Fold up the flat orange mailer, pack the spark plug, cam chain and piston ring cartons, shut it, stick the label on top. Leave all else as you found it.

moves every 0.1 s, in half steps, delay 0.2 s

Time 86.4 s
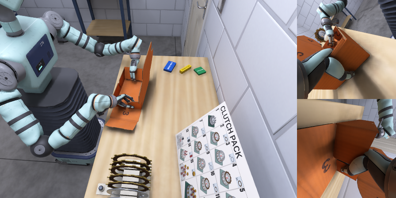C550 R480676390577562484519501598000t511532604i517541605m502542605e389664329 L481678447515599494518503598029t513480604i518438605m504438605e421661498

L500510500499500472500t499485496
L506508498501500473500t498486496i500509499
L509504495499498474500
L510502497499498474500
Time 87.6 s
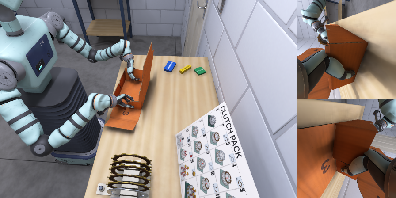C550 R480676390577562484520501598000t511532604i517541605m502542605e389664330 L486677446563577489520498598023t514478604i518441605m504444604e407673498

L502502496494502481500
Lm500500501
hold
hold
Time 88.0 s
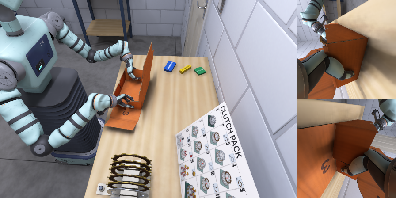C550 R480676390577562484520501598000t511532604i517541605m502542605e389664330 L487675446570570487520498598022t512478604i518443604m504445603e404674498

R500514494t505527487i499485492m502492496
R497512497t504521491i499489495m502494497
R496510498t504517494i500491496m501495498
R494510500t503515495i499493497m500496498
Rt503513496i497495498m499497499
R496510498t502512496i497496498m500498499
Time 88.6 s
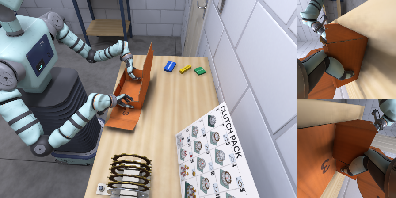C550 R480676390577561484520501598000t511531605i520540605m504542605e389665330 L487675446570570487520498598022t512478604i518443604m504445604e404674499

Rt502511497i498496498
Rt502510497i499497498
Rt502509498i499497499m500498499
Rt502512496i499495498m500497499 L499506498498500494500t496484495i500506499m500502499
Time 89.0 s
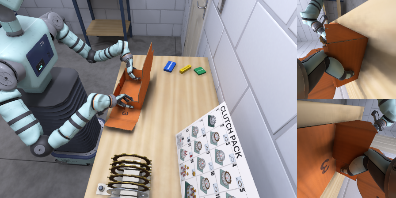C550 R480676390577562484519501598000t511530605i518542605m504542605e389665329 L487675446570570487520498598022t512478604i518443604m504445604e404674499

Rt504522491i499488495m500494497 L499506498501502504500t499473489i499513496m500505498
Rt505532483i498481489m501490494 L500504500503504516500t500471487i499515495m500506497
Rt506534481i499479487m501489493 L503500500504504526500t501469486i499518494m500508497
L504498502505502533500t503471488m500508498
